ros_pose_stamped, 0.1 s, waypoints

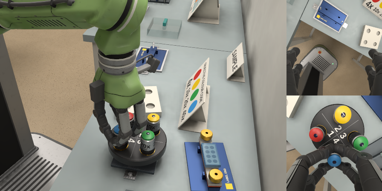R 589 -122 82, 0 0 -100, 95 -30 0, 0, tips 19 -5 146, 18 6 147, -18 6 146, -18 -6 146. L 327 199 222, 21 0 -98, 69 -71 15, 126, tips 18 74 147, 18 -74 147, -18 -74 147, -18 74 147. Camera 827 -467 481, -39 70 -60, 87 49 2
right_pose: {position: {x: 0.5887, y: -0.1218, z: 0.0819}, orientation: {x: -0.806, y: -0.592, z: 0.001, w: 0.000}}
right_gripper: {position: 0.0000}
right_thumb: {thumb_x: 0.0188, thumb_y: -0.0053, thumb_z: 0.1464}
right_index: {index_x: 0.0184, index_y: 0.0062, index_z: 0.1466}
right_middle: {middle_x: -0.0184, middle_y: 0.0061, middle_z: 0.1459}
right_ring: {ring_x: -0.0184, ring_y: -0.0055, ring_z: 0.1458}
left_pose: {position: {x: 0.3268, y: 0.1987, z: 0.2220}, orientation: {x: 0.919, y: 0.378, z: 0.100, w: 0.041}}
left_gripper: {position: 0.1261}
left_thumb: {thumb_x: 0.0184, thumb_y: 0.0740, thumb_z: 0.1466}
left_index: {index_x: 0.0184, index_y: -0.0741, index_z: 0.1465}
left_middle: {middle_x: -0.0184, middle_y: -0.0741, middle_z: 0.1465}
left_ring: {ring_x: -0.0184, ring_y: 0.0741, ring_z: 0.1465}

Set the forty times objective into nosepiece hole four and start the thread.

right_pose: {position: {x: 0.5891, y: -0.1216, z: 0.0853}, orientation: {x: -0.833, y: -0.554, z: 0.000, w: -0.002}}
right_thumb: {thumb_x: 0.0183, thumb_y: 0.0045, thumb_z: 0.1417}
right_index: {index_x: 0.0184, index_y: -0.0081, index_z: 0.1396}
right_middle: {middle_x: -0.0184, middle_y: -0.0069, middle_z: 0.1395}
right_ring: {ring_x: -0.0184, ring_y: 0.0062, ring_z: 0.1403}
left_pose: {position: {x: 0.3262, y: 0.1993, z: 0.2216}, orientation: {x: 0.919, y: 0.378, z: 0.101, w: 0.041}}
